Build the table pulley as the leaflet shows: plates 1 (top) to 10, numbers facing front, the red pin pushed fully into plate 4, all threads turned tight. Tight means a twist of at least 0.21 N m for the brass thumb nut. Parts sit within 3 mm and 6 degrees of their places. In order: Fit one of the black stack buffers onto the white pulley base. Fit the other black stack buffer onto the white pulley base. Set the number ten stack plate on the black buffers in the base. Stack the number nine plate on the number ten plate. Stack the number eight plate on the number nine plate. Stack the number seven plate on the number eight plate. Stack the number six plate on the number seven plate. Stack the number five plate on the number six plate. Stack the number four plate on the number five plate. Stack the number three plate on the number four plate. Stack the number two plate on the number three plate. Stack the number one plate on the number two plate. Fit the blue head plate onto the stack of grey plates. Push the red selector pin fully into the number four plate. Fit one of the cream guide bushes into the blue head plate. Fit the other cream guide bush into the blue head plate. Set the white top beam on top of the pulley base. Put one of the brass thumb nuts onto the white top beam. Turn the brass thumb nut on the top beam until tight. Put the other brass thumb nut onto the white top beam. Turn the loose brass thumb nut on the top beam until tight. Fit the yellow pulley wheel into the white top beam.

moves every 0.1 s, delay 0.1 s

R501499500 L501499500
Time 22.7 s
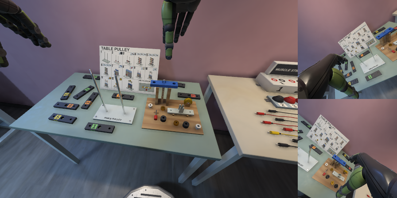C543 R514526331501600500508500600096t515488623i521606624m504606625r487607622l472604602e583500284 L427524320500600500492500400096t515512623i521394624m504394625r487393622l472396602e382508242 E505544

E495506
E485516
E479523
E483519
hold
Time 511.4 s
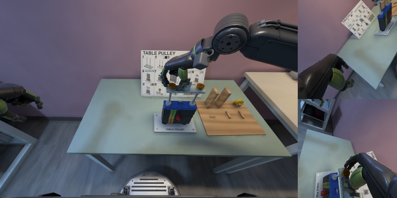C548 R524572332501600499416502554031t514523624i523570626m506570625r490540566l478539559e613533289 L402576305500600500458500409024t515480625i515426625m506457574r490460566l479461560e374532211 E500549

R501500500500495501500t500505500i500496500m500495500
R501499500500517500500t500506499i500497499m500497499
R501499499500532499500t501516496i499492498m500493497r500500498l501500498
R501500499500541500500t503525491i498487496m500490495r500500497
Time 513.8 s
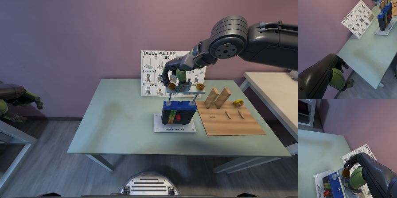C548 R524573332501600499424501565031t514523624i524570626m506570625r491540564l478539558e613532289 L402576305501600500458500409024t515480625i515426625m506457574r490460566l479461560e374532211 E500549

R501500500500467500500i500495500
R501500500500479500500m500496500
R500499500500490500500t500499500i500501500m500501500
R501499499t501511497i499495498m500496498r500500499l501500499
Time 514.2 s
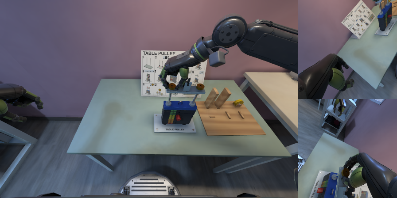C548 R524573333501600499404501529024t515526624i524566626m506565625r490540566l478539560e612537291 L402576305500600500458500409024t515480625i515426625m506457574r490460566l479461560e374532211 E500549

Rt502522493i498490497m500491496r500500497l501500497
Rt503529490i498487496m499487495
R501499500500508500500i498487496r500500497
R500499500500518500500t502523492m500490496r500500497l500500498
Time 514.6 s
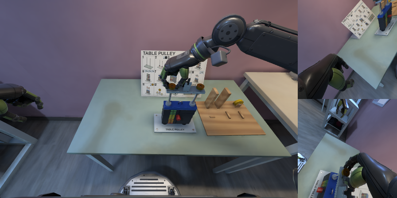C548 R524573332501600499404501528020t515529624i524565625m506564624r491540563l479539557e612537291 L402576305500600500458500409024t515480625i515426625m506457574r490460566l479461560e374532211 E500549

R500499500501529500500t502518494i499490497m500494498l501500498
R500500500501538500500t502517495i499491498r499500497l501501498
R500500500500544500500t502515496i499492498m500495499r499500497l500501498
R500500500500546500500t502517495m500494498l500500498e487474503
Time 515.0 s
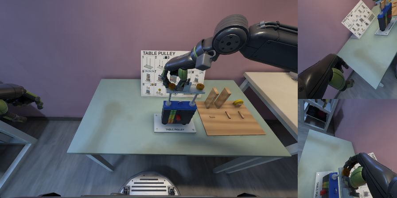C548 R524573333501600500428501569020t515529624i524564625m506563624r490540560l479540555e612530289 L402576305500600500458500409024t515480625i515426625m506457574r490460566l479461560e374532211 E500549

R500500500500547500500t503518495i498491497r500501498l500500498
R500500500500549500500t504519494m500493497r500501498l500501498
R500500500500552501500t504518494l500501498e460473518
R500500500500554500500t504517495m500494498r500501499
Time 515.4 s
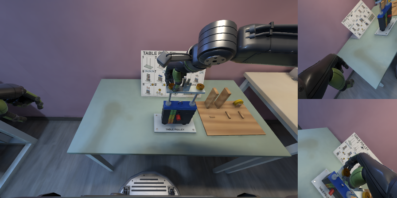C548 R524573332501600500491500600020t514529624i524564625m506563624r490541557l478541552e600519294 L402576305500600500458500409024t515480625i515426625m506457574r490460566l479461560e374532211 E500549

R500500500499553500500t503514496i499493498m500495498
R500500500499544500500t501505499i499498499m500498499e458486514
R500500500500532499500t500499500i500501500m500501500r500499500l500500501e468484505
R500500500500508499500t501497500i500503500m500503500e487485496
